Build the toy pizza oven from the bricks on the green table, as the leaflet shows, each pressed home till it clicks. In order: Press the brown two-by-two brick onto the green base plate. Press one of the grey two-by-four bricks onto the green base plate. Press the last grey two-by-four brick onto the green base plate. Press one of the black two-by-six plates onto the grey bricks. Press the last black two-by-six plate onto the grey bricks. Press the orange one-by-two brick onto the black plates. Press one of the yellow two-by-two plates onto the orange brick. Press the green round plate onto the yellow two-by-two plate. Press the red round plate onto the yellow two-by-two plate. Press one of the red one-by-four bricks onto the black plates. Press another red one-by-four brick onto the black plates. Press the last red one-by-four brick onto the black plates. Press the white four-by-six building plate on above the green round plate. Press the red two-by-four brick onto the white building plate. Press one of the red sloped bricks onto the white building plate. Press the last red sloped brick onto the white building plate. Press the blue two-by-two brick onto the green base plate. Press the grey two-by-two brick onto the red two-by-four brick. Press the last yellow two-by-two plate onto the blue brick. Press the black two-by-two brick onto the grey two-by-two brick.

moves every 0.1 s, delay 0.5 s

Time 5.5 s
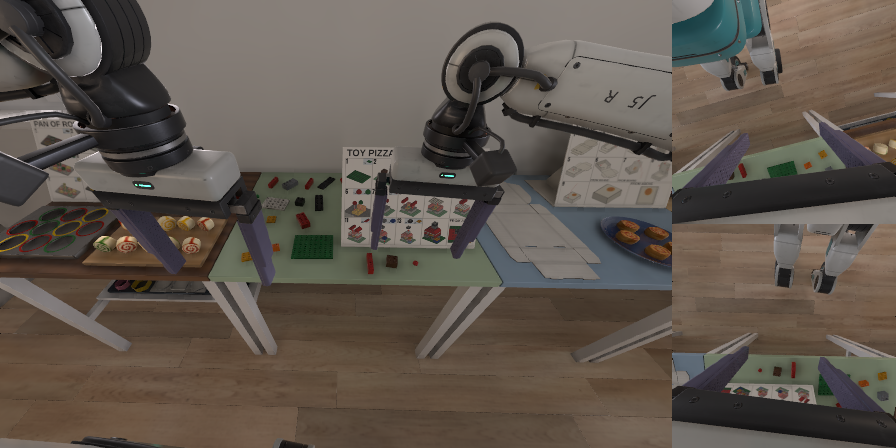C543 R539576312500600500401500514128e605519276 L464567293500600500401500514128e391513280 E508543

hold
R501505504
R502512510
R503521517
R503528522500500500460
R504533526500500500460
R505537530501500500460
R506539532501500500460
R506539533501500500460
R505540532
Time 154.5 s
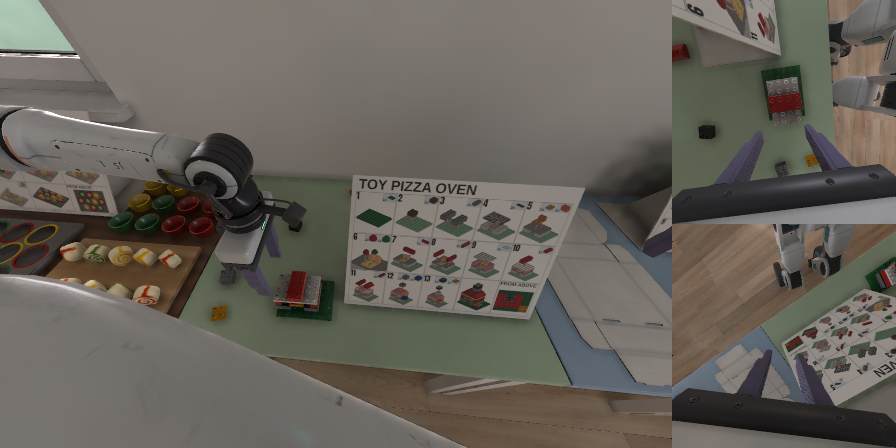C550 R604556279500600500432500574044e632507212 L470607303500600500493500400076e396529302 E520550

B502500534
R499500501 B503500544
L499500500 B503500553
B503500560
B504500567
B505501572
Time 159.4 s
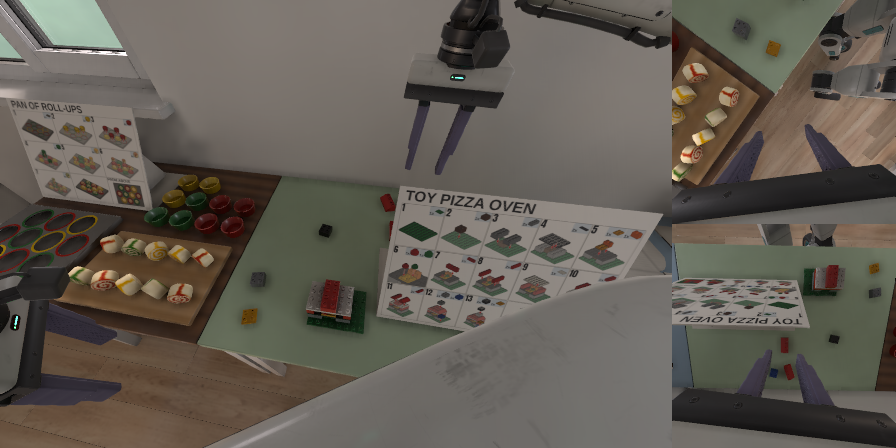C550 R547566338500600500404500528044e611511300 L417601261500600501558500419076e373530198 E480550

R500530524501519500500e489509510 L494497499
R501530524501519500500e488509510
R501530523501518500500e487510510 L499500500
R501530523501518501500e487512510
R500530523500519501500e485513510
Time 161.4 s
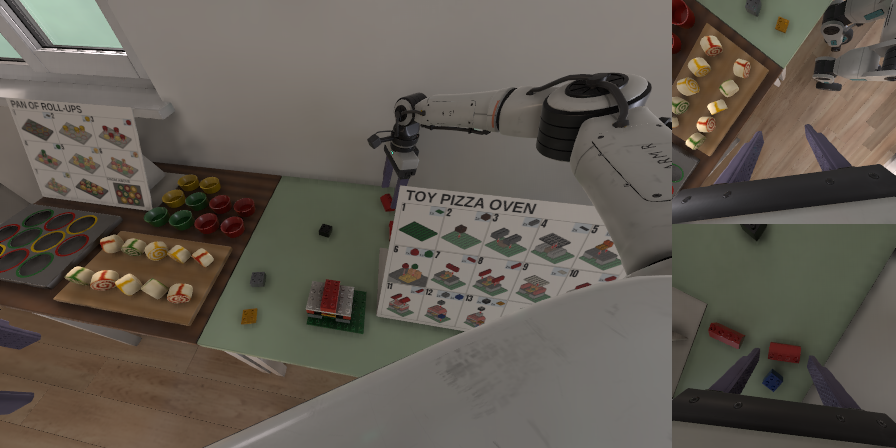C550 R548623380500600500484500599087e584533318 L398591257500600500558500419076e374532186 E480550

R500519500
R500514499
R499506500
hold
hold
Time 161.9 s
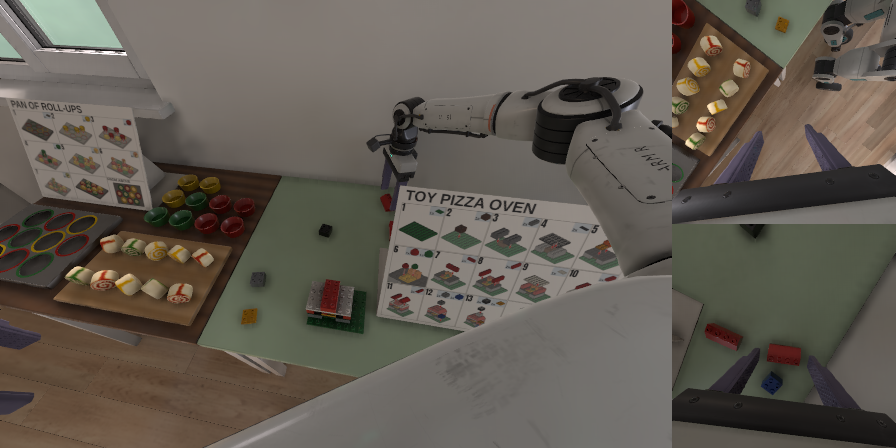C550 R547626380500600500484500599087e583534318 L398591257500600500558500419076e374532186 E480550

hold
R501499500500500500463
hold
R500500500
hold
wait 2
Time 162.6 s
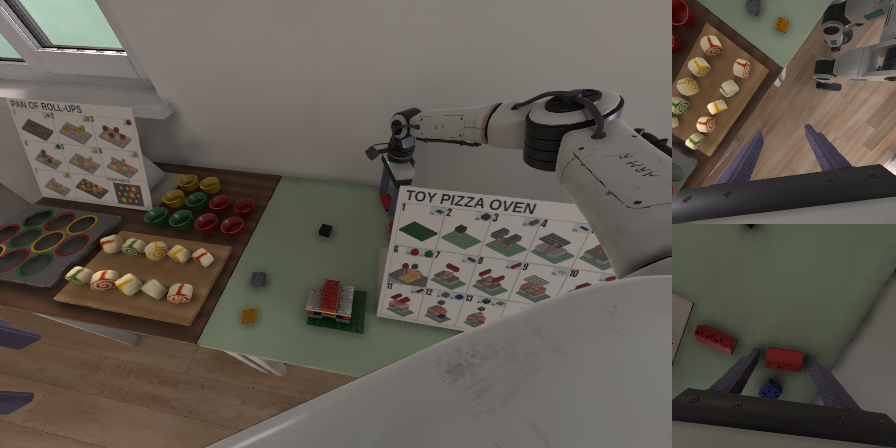C550 R547631380500600500484500599087e582537319 L398591257500600500558500419076e374532186 E480550

R498497498
R495490494
R490485487500501500500
R482484478500503500500
R476484471500504500500
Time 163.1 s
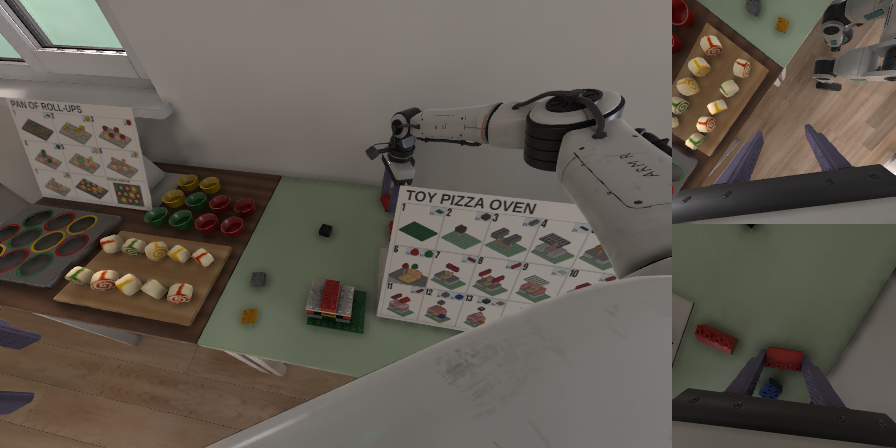C550 R547631380500600500484500599062e582537319 L398591257500600500559500419076e374532186 E480550

R472483466499504500500
R471482464499504500500e501481498
R470482463499505500500
R469483463499505500500
R470484463499505500500
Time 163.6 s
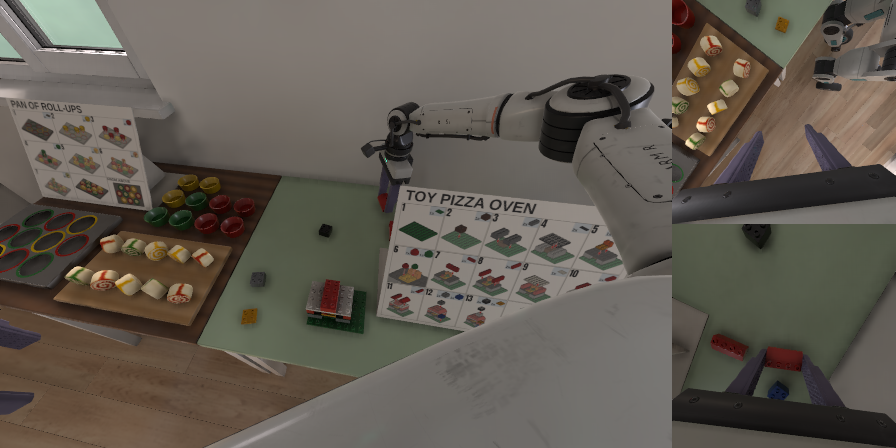C550 R544627375500600500485500599062e586532318 L398591257500600500559500419076e374532186 E480550

R471486461499505501500
R472488459499504501500
R474491458499504500500e487488501
R475493457499505500500e485487501
R476495456499505500500
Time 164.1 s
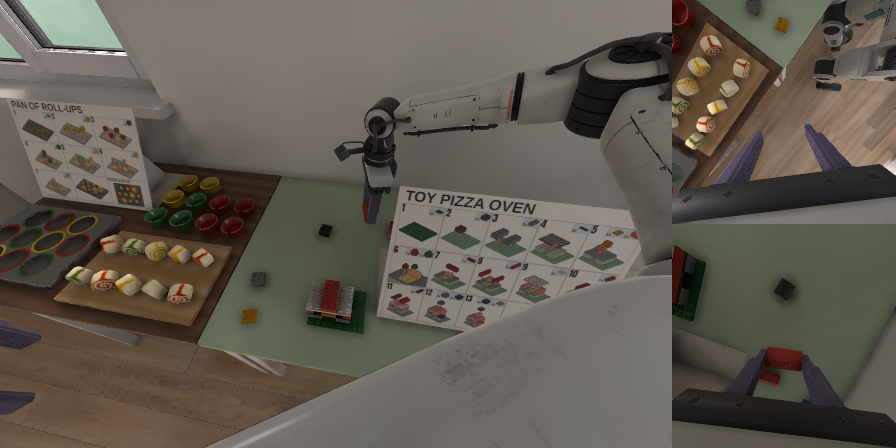C550 R526616354501600501495499600062e586523317 L398591257500600500559500419076e374532186 E480550

R476495455500505500500
R477497455500505500500
R477498456499505500500
R479499459499504501500
R482500463499503501500
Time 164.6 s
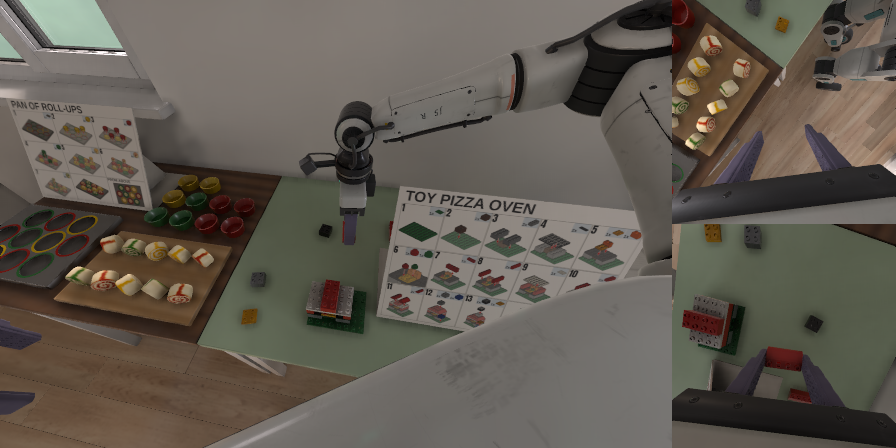C550 R513611334500600500503500600062e580516317 L398591257500600500558500419076e374532186 E480550

R485501470499503500500
R489503477e479496498
R493504485500500500500e488497499
R496504493
R498503497
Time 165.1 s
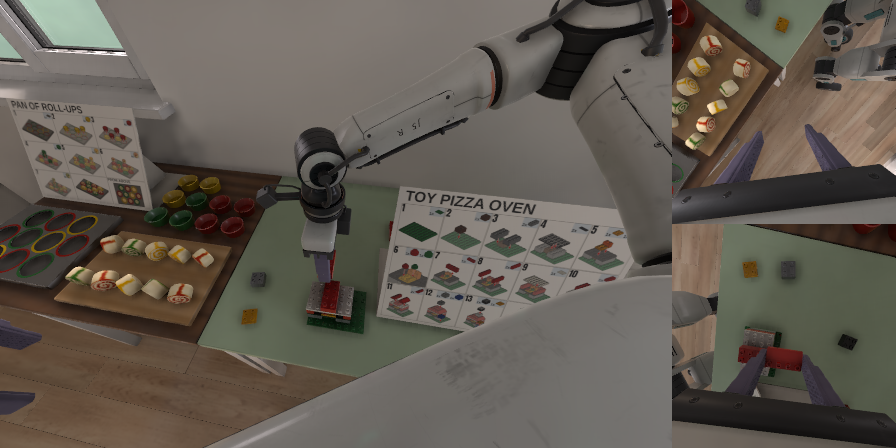C550 R499609307500600500513499599062e568512318 L398591257500600500559500419076e374532186 E480550

hold
hold
hold
hold
hold
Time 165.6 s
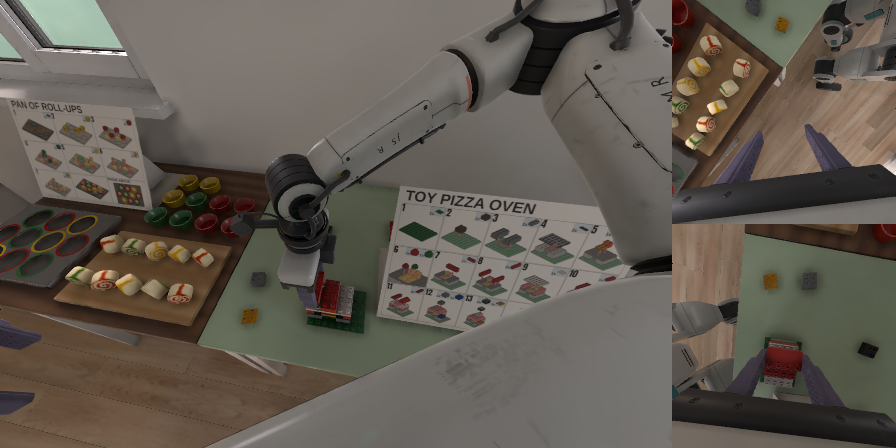C550 R494610296500600500515500599062e558511317 L398591257500600500558500419076e374532186 E480550

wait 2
R501506500
R501512500
R502513500
R502511499
R502508499
R501506500
R500507500
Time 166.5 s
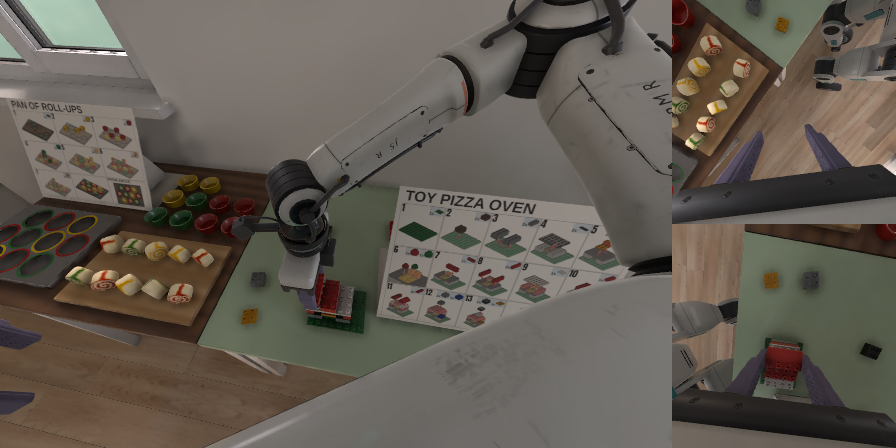C550 R494612295500600500515500599062e558512317 L398591257500600500559500419076e374532186 E480550

R500510500
R500512500
R501513500
R501511500
hold
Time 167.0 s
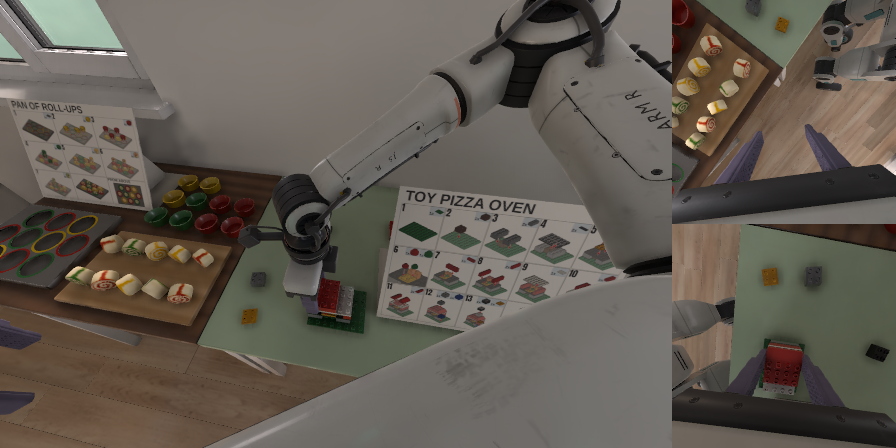C550 R494616295500600500515500599062e557515318 L398591257500600500559500419076e374532186 E480550

hold
R501506500500500500500
R501501500500500500514
hold
R500500500
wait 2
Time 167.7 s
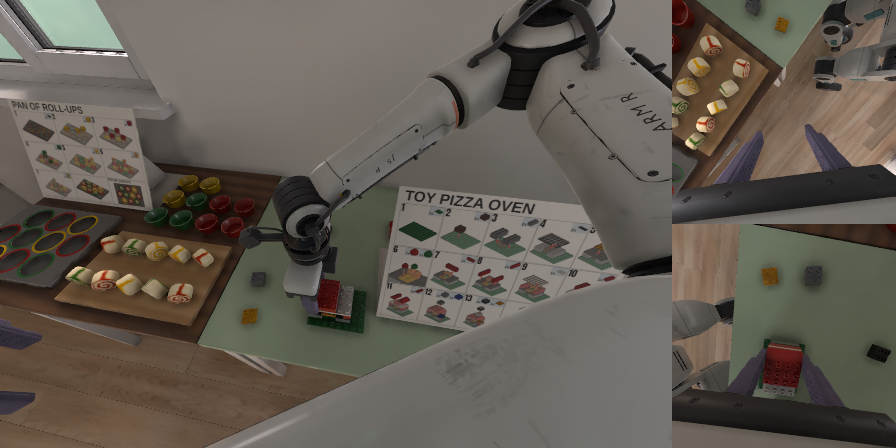C550 R494617296500600500515500599062e557516319 L398591257500600500558500419076e374532187 E480550

R500500500
R500499500
R500490500
R501481502
R507481514
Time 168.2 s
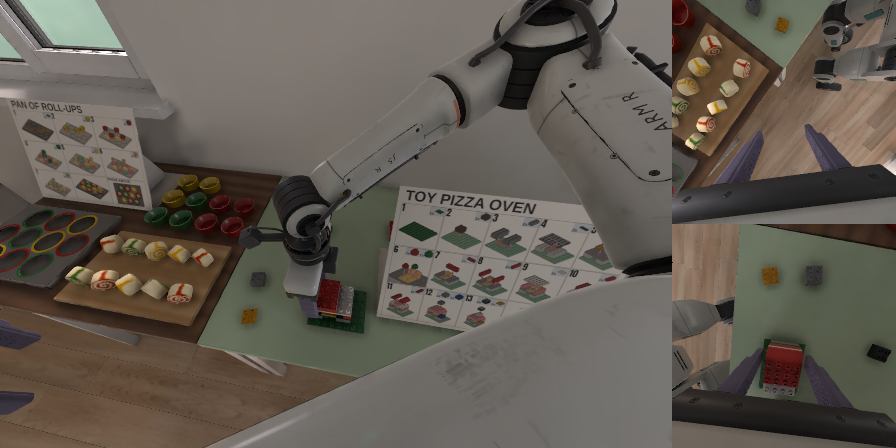C550 R494617295500600500515500599076e557515318 L398591257500600500559500419076e374532186 E480550

R514485527500501500511
R519489537e531495498
R522491543
R523494545
R524497545500501500500
R525502545
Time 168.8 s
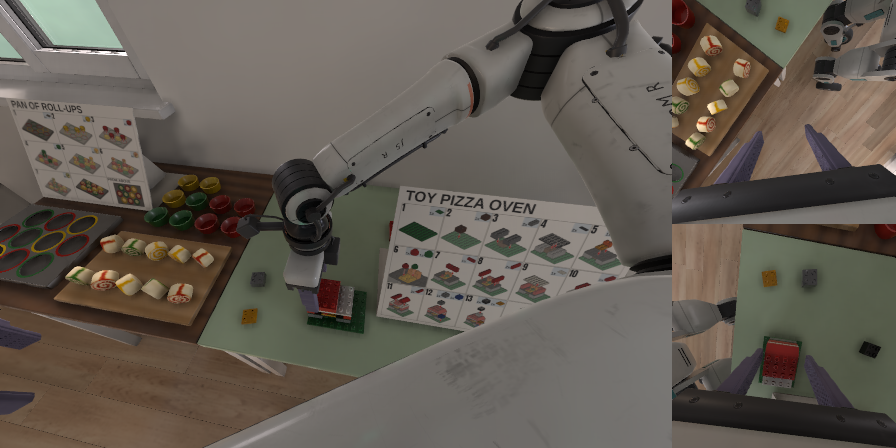C550 R496611298500600500515500599076e561512318 L398591257500600500558500419076e374532186 E480550

R524506545501501499500
R524508544501501499500
R525509544
R529510540500501500500e512508498
R534511533500502500500e516507496
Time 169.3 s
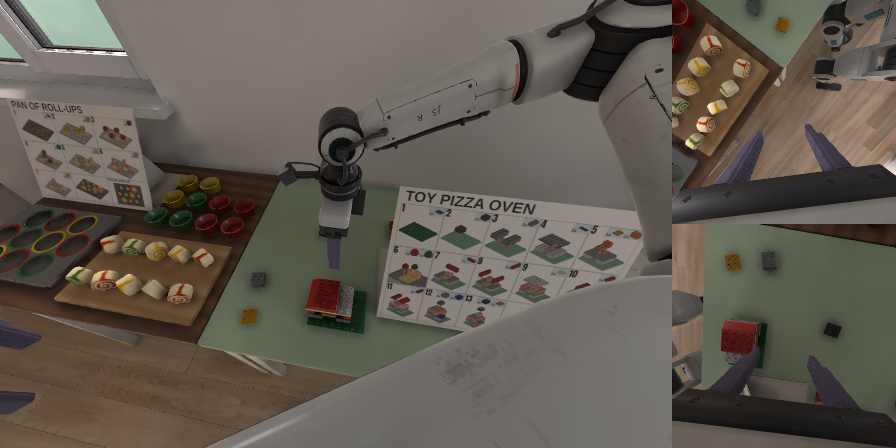C550 R508607321499600500516500599087e578513316 L398591257500600500558500419076e374532186 E480550

R540513521e524509493
R545517510501501500500e529509490
R541518502
R534516498
R524514496
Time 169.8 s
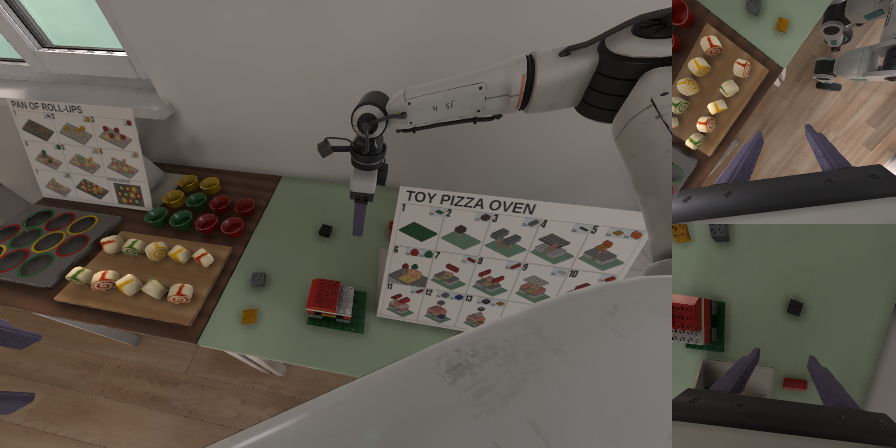C550 R522611345500600499518501598087e587519316 L398591257500600500558500419076e374532186 E480550

R516512496e513512494
R510509498e509511496
R505506499
R501503500
hold
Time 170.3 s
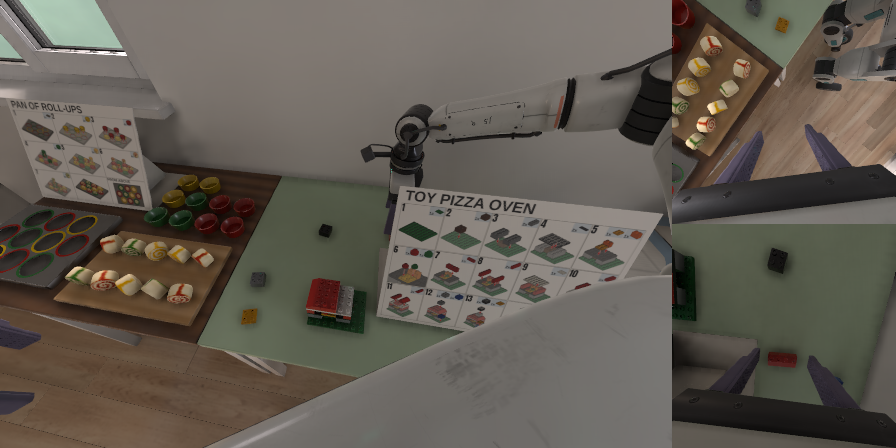C550 R544619351499600500519500598087e601523310 L398591257500600500559500419076e374532186 E480550

hold
hold
R499504500500497500500
R498509499500495500500
R499516499500496500500
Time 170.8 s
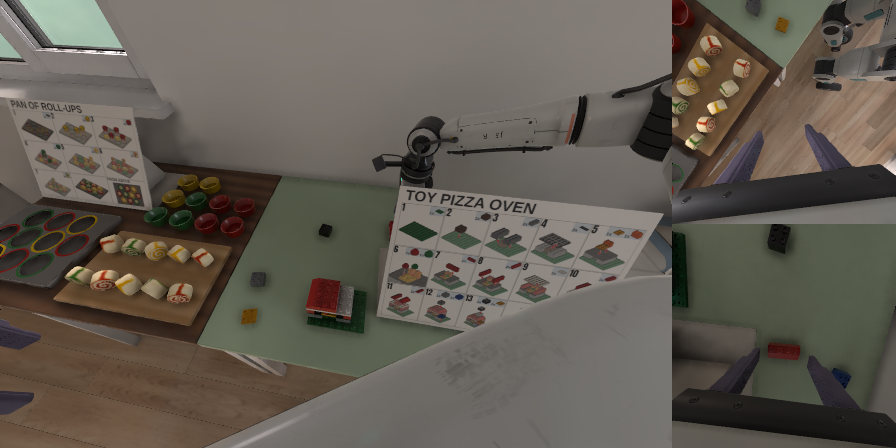C550 R549624349500600500519500598087e605527308 L398591257500600500559500419076e374532186 E480550

R500519500
R500514501
R500506500
hold
hold
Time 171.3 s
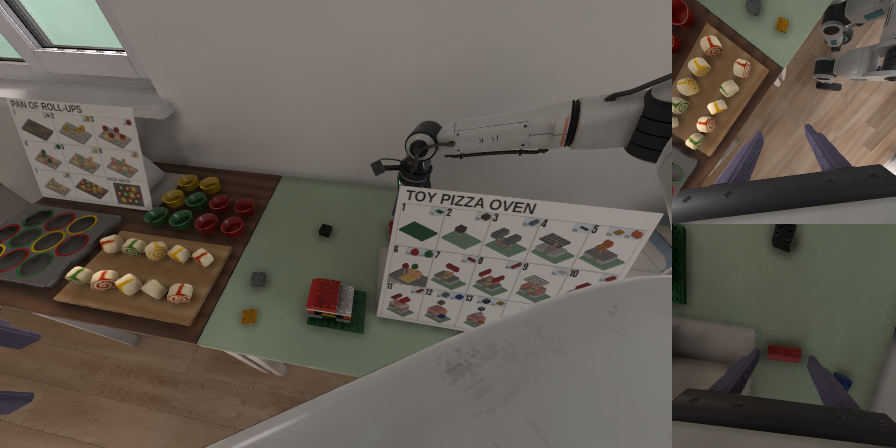C550 R548626349500600500515500599087e604528309 L398591257500600500558500419076e374532186 E480550

hold
R500500500500500500463
hold
hold
hold
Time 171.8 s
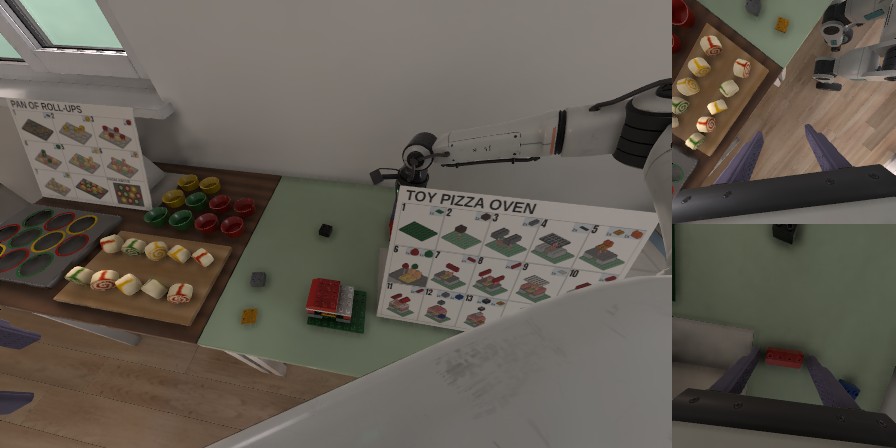C550 R548631349500600500514500599087e603530310 L398591257500600500558500419076e374532186 E480550

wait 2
R499499501
R494492501
R488485502
R476481504
R466480504
R457478501
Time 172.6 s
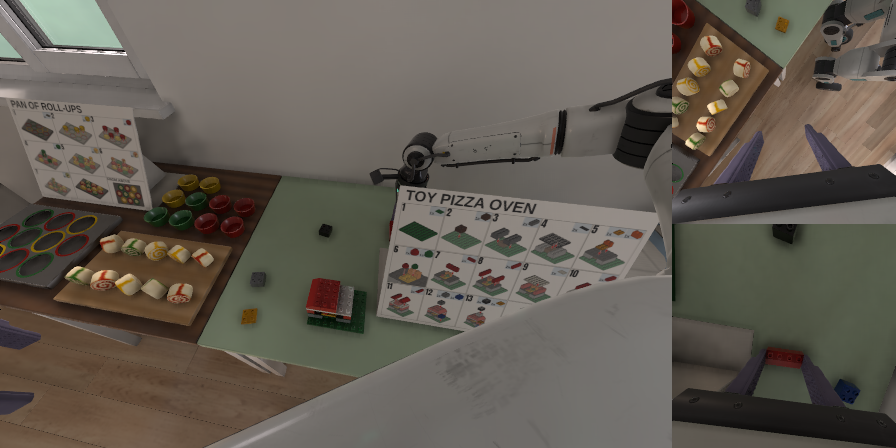C550 R548631349500600500514500599063e603530310 L398591257500600500558500419076e374532186 E480550

R454477495
R458477482e476485507
R464478469
R472481459
R479485453
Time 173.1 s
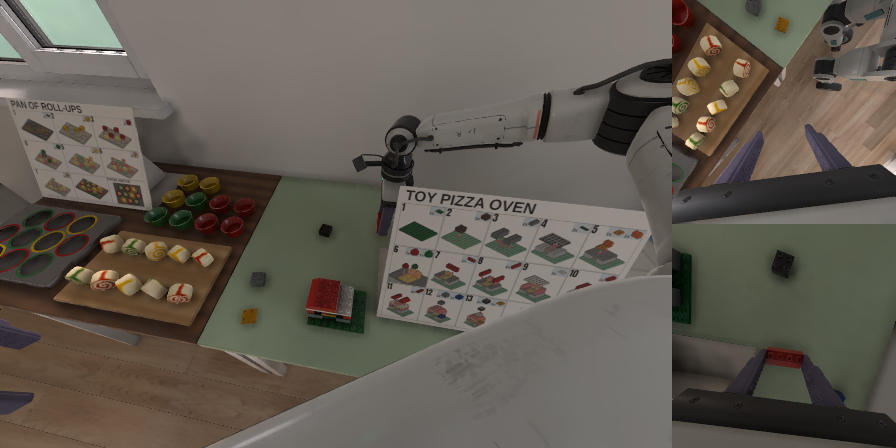C550 R538624351500600500514500599063e597528313 L398591257500600500559500419076e374532186 E480550

R486490449
R491494447499501500500
R493497446e493489499
R494498447e490489500
R496500452
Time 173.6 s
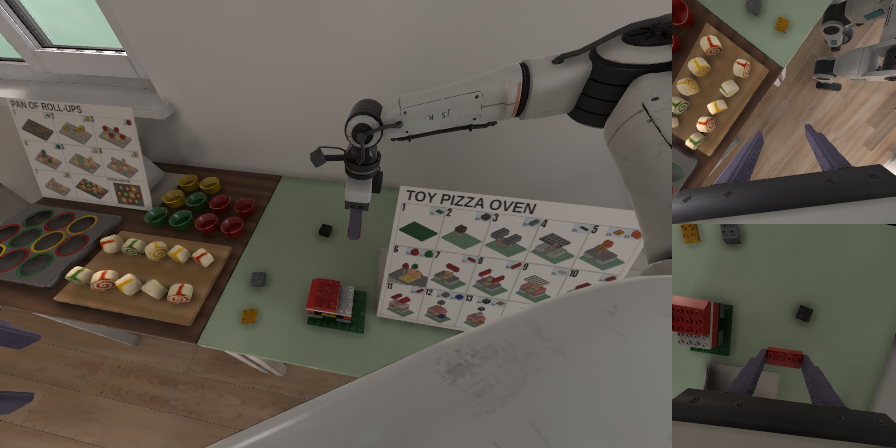C550 R516611335500600501514499599063e585520316 L398591257500600500558500419076e374532186 E480550

R497502459
R498503468
R498504478
R499505487
R500504494
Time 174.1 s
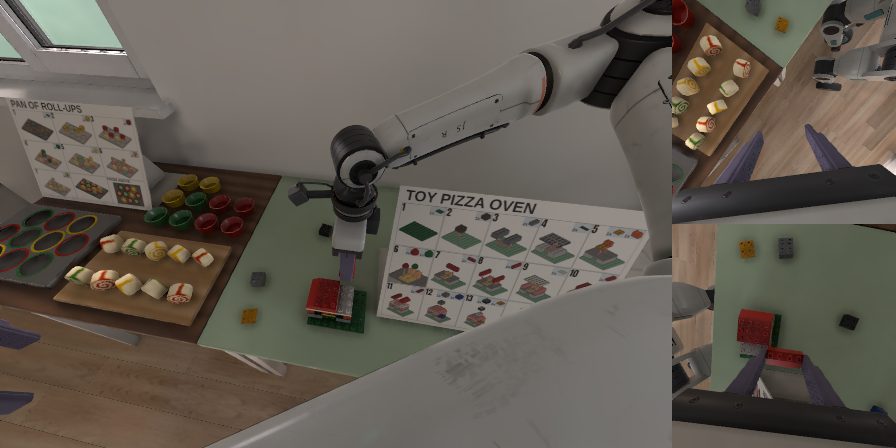C550 R511608306500600501515499599063e582515316 L398591257500600500559500419076e374532186 E480550

R500502498
hold
hold
hold
hold
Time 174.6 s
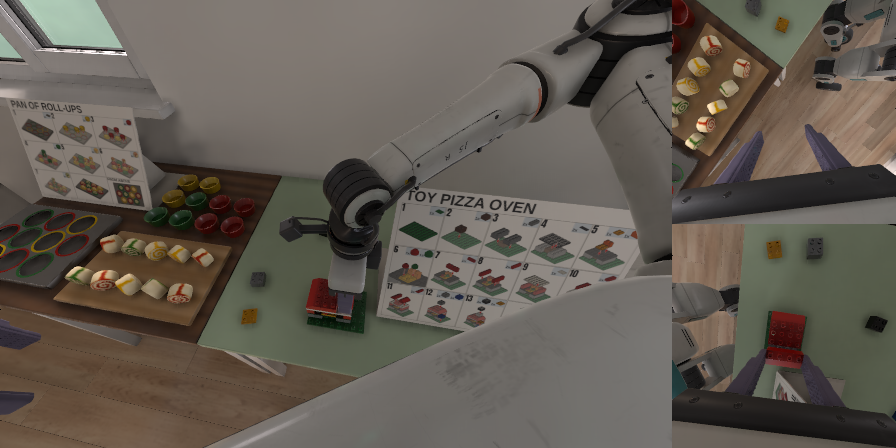C550 R510610293500600500515500599063e576514317 L398591257500600500558500419076e374532186 E480550

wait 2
R500506500
R500512500
R499513500
R498511500
R499508500
R500506501
R500506500
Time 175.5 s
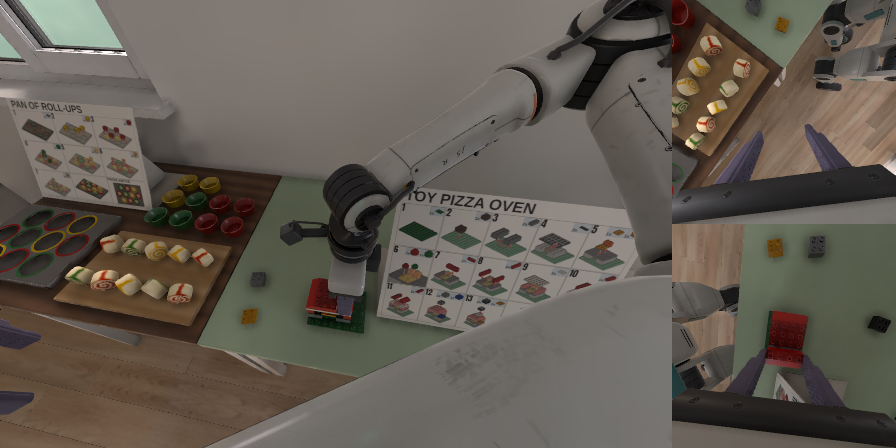C550 R510612293500600500515500599063e576515318 L398591257500600500559500419076e374532186 E480550

R500509500
R500512500
R500512500
R500511500
hold
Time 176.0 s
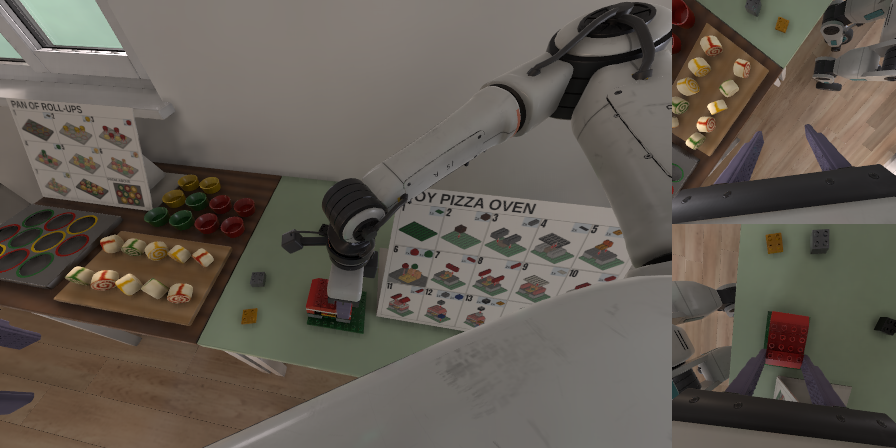C550 R510616293500600500515500599063e574519319 L398591257500600500559500419076e374532187 E480550

hold
R500506500
R500502500500500500514
R500501500
hold
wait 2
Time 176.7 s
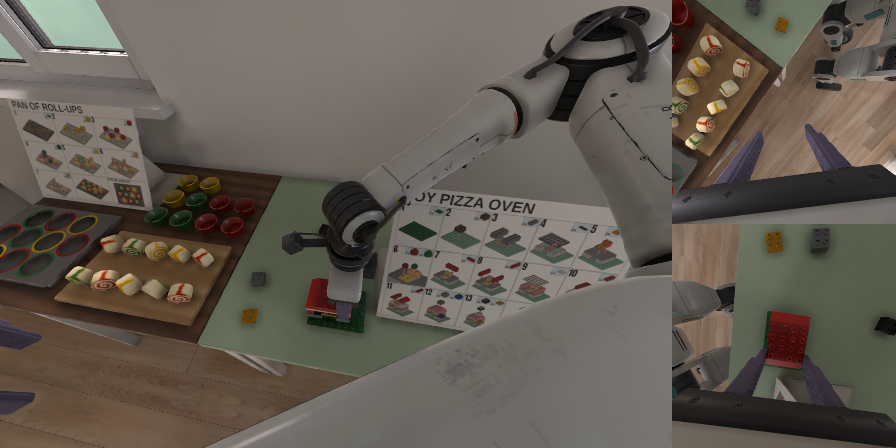C550 R510617293500600500515500599063e574519319 L398591257500600500558500419076e374532187 E480550

hold
R500498500
R500490500e501490498
R500482503
R500482515500501500500
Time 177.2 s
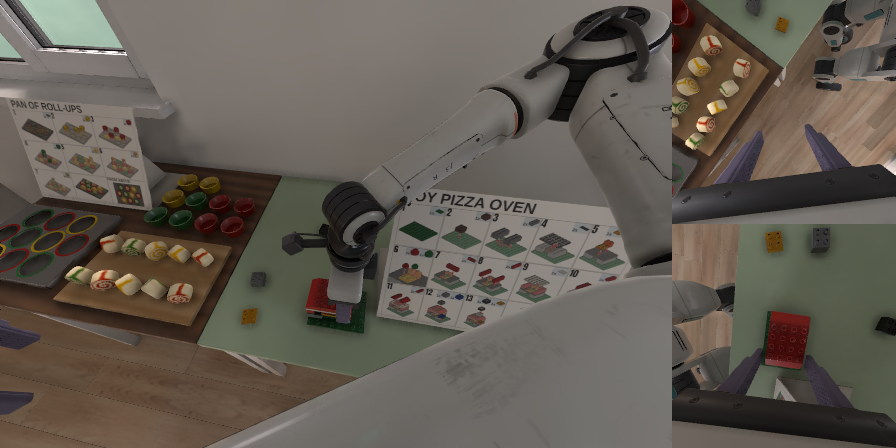C550 R510617293500600500515500599077e574519319 L398591257500600500559500419076e374532186 E480550

R501486530500502500479
R502490541500503500500
R503493548500503500500
R504495550500503500500
R506496550500504500500
R509498549500504500500e505502499
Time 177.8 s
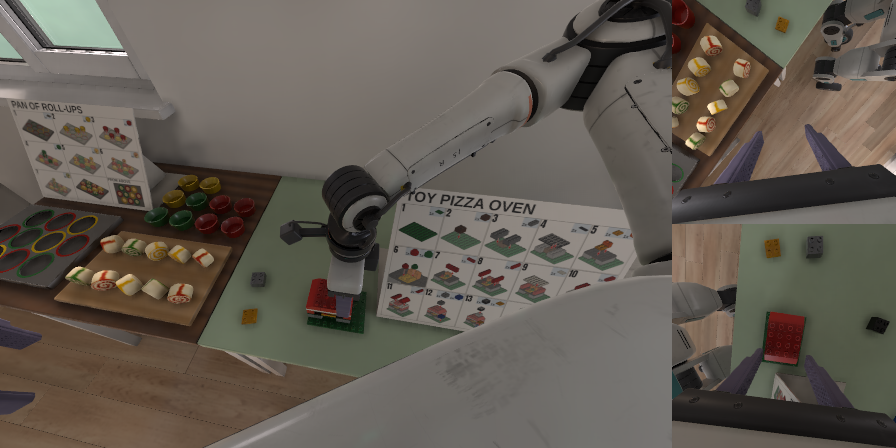C550 R510612296500600500515500599077e576515318 L398591257500600500558500419076e374532186 E480550

R513501549501503499500
R518505546501503500500
R524509542501504500500
R531510538501504500500
R536509534501504500500
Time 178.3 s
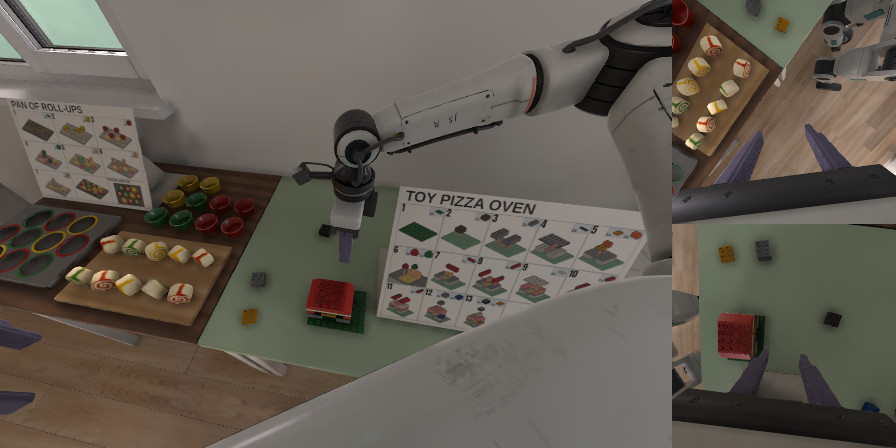C550 R512607321500600499522501598056e584517316 L398591257500600500558500419076e374532186 E480550

R538509532501504500500
R539510531501504500500
R539510530501503500500e512507496
R540511530500503499500e507504497
R540511529500504499500e506508498
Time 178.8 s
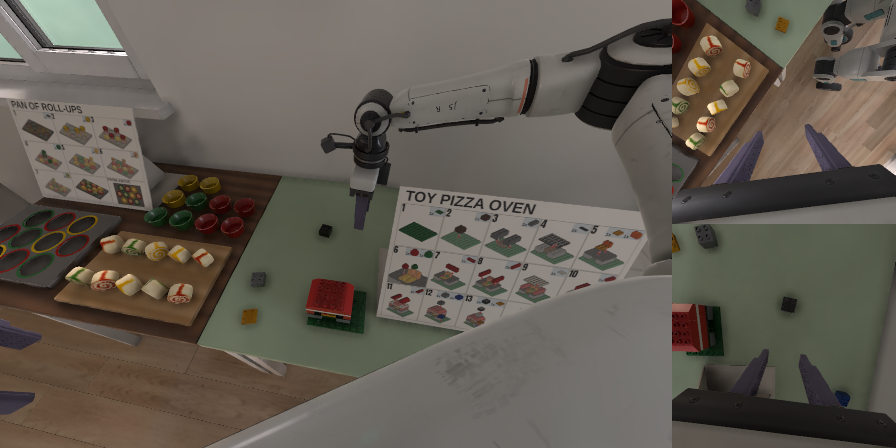C550 R523610346500600499528501596056e589521315 L398591257500600500558500419076e374532186 E480550

R538511529501504500500e505511499
R534511526501503500500e502510500
R529510522501502499500e499509501
R522509516e497506502
R515508511500501500500
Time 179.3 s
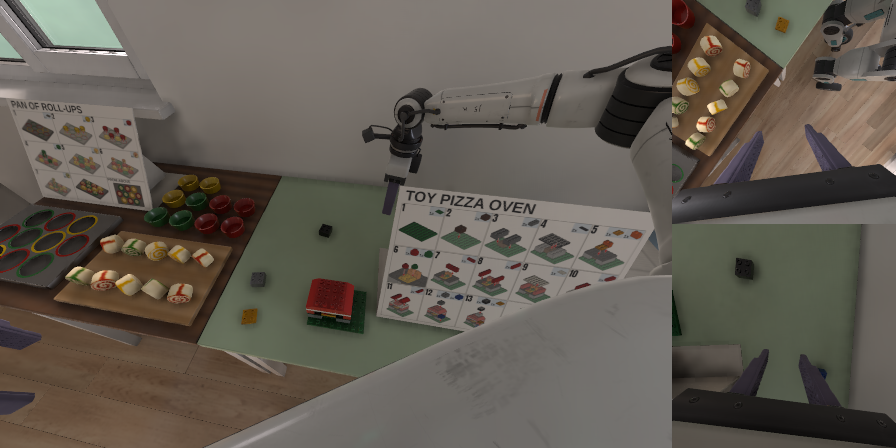C550 R545616363500600499535501594056e596525313 L398591257500600500559500419076e374532186 E480550

R509506507
R504505504
hold
hold
hold
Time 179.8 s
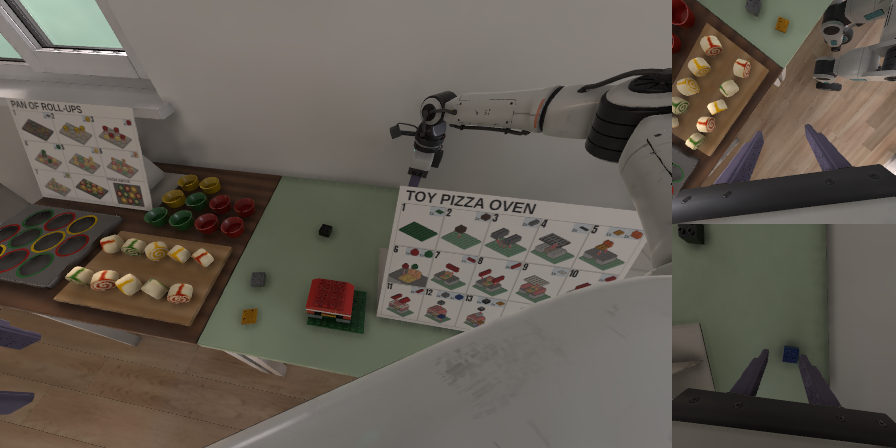C550 R562621375500600500539500592056e597531313 L398591257500600500559500419076e374532186 E480550

R499504501501499500500
R498509503
R499514502
R500516501
R500512500
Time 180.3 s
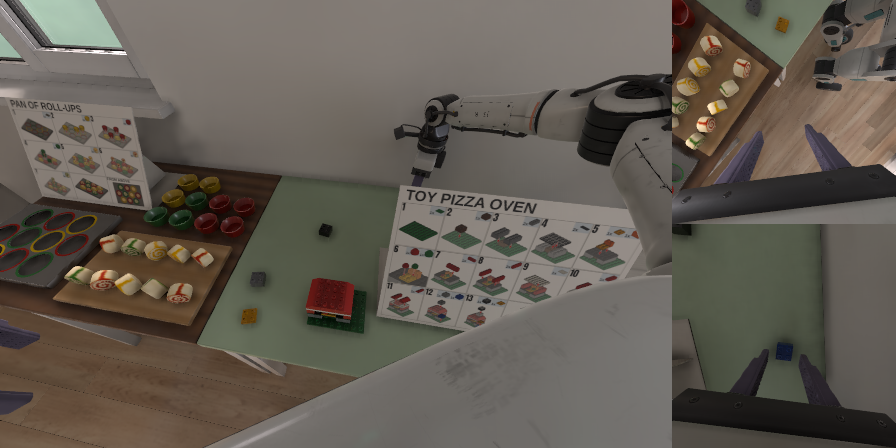C550 R565623378500600500540500592056e596532314 L398591257500600500559500419076e374532186 E480550

R499505500
hold
R500500500
hold
hold
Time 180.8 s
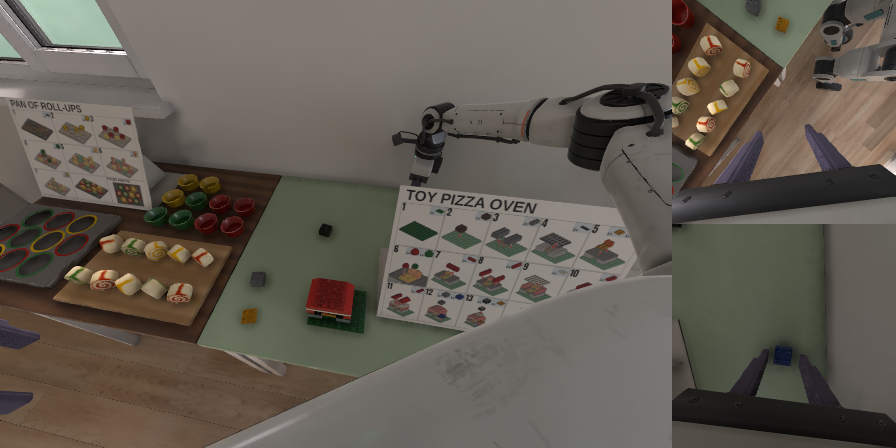C550 R565629379500600500539500592056e594535315 L398591257500600500558500419076e374532186 E480550

R499491500
R498482500
R494476499
R490475498
R490479498
R492485498
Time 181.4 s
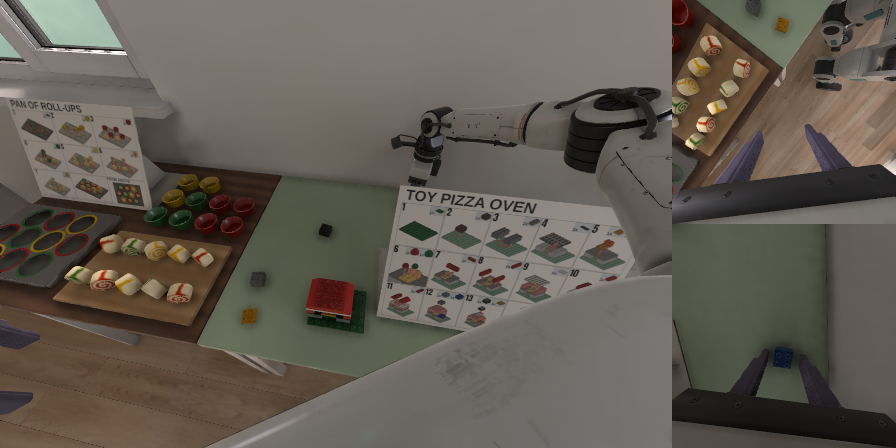C550 R565630379500600500539500592056e594535315 L398591257500600500558500419076e374532186 E480550

R495491498
R497495498
hold
hold
hold
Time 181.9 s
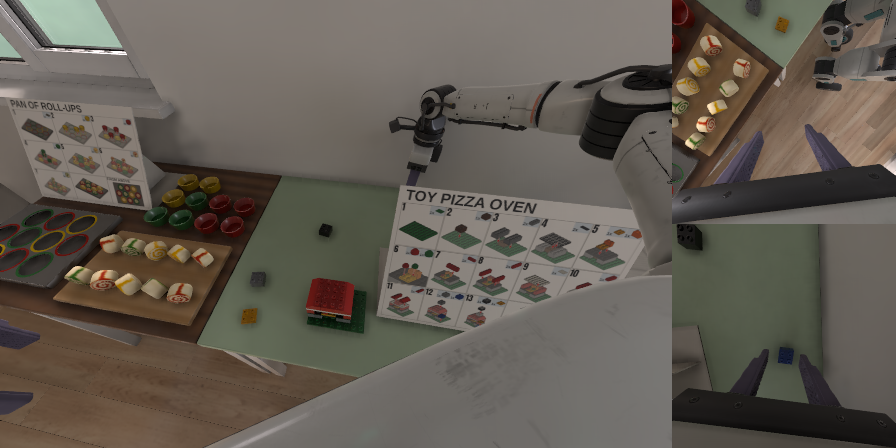C550 R561618378500600501539499592056e595530314 L398591257500600500559500419076e374532186 E480550

B500500495
B500500482
B500500464
R502500500 L501500501 B500500450
B500500443
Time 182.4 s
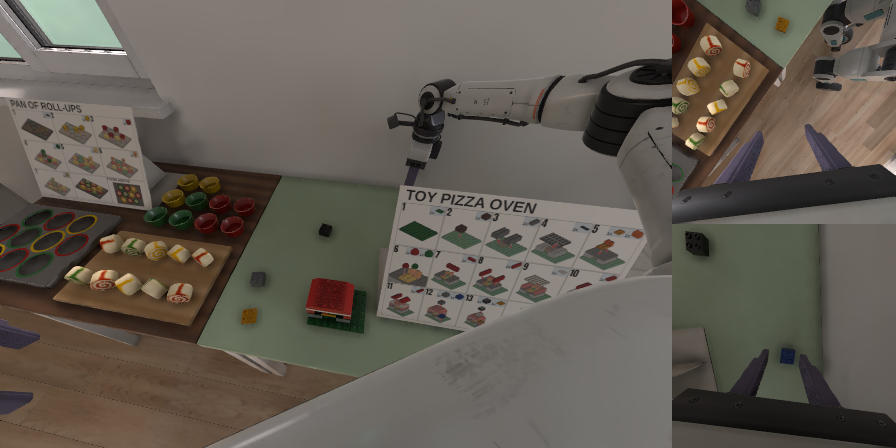C550 R559616378500600501539500592056e595528314 L398591257500600500558500419076e374532186 E480550

B500500444
R500500500 L500500500 B500500452
B500500467
R499500500 B500500485
R497500500 L499500499
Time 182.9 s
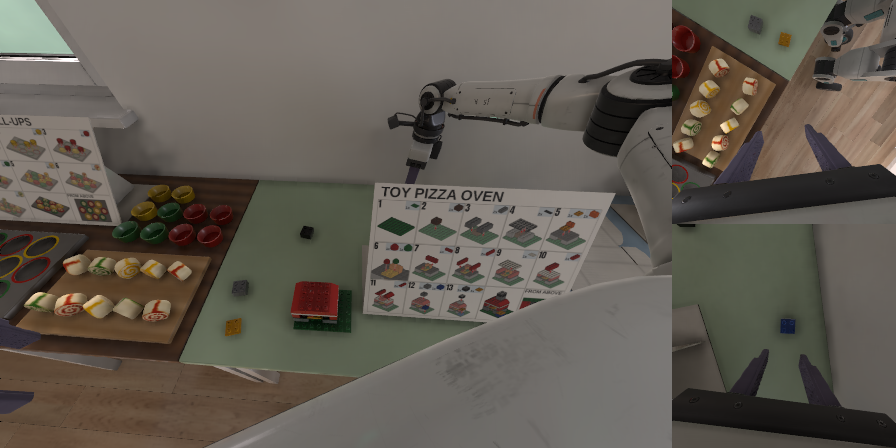C550 R560616378500600501539500592056e595528314 L398591257500600500558500419076e374532186 E480550

hold
R500500500
hold
hold
hold
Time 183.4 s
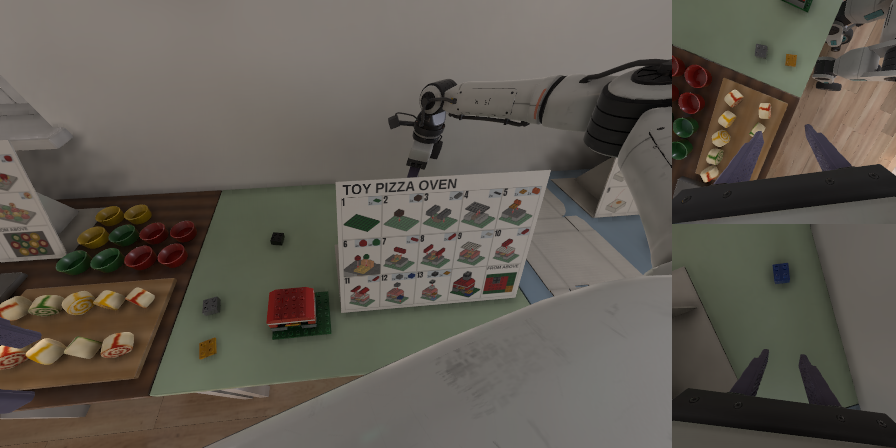C550 R559616378499600501539500592056e595528314 L398591257500600500559500419076e374531187 E480550

R493500501500498500500
R487499503499496500500
R487499503499492499500
R490500502500487499500
R490500502500483499500
R490500503500482499500
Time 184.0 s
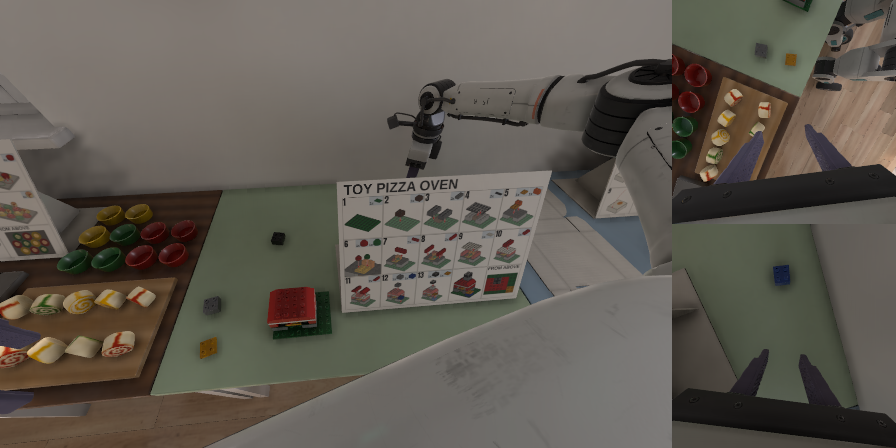C550 R559616378500600501539500592056e595529314 L398591257500600500558500419076e374532186 E480550

R489500503500482499500
R489500502500482499500
R489500502500482500500
R489500503500482500500
R489501503500481499500
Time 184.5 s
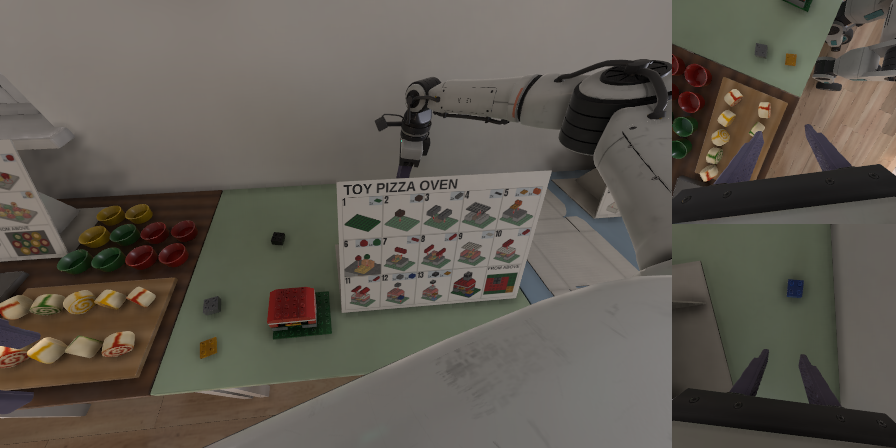C550 R553616379501600500520500598056e589529316 L398591257500600500559500419076e374532186 E480550

R489502502501481499500
R490503502501482499500
R490502503500482499500
R489502503500482499500
R488502503501482499500
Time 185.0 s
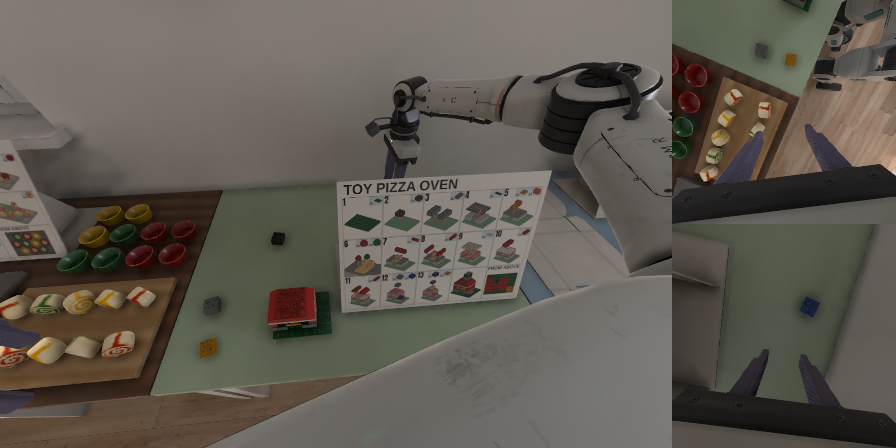C550 R547616380502600500485500599056e584530318 L398591257500600500558500419076e374532186 E480550

R489502503501482500500
R489502503501482500500
R490502503501482499500
R490502503500482499500
R489502503500482499500
